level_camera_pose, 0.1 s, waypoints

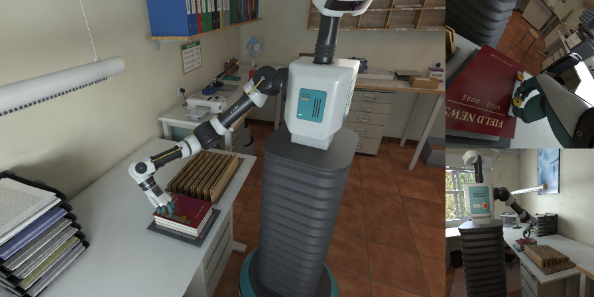R -269 766 770, 0 100 1, 83 1 -56, 18, tips 14 31 124, 24 64 125, 6 62 124, -10 43 56, -22 42 51. Base. Camera 864, -2 51 86, 100 4 0
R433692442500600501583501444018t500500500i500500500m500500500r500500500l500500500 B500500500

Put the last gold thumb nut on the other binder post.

R433692443500600500553500415003t502517495i498489496m500494498l501500501
